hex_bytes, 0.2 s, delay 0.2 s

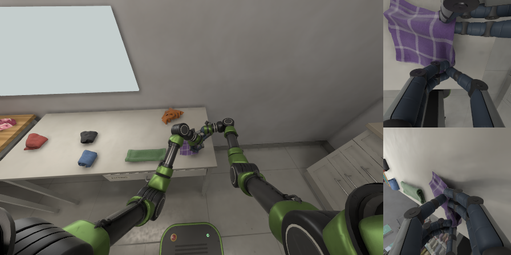R 30 742 543, -65 76 -4, 76 65 5, 0, tips 0 -9 144, 12 2 146, -12 2 147. L 33 742 458, 10 99 6, 99 -10 5, 0, tips 0 6 144, 12 -4 147, -12 -1 145. Base. Head -3 49. Camera 1600, 0 75 66, 100 0 0

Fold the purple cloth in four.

7FC8977F18628017FEFFF8008008008008008008008008007F787B86787580E809FFF800800800800800800800800800800800800800800
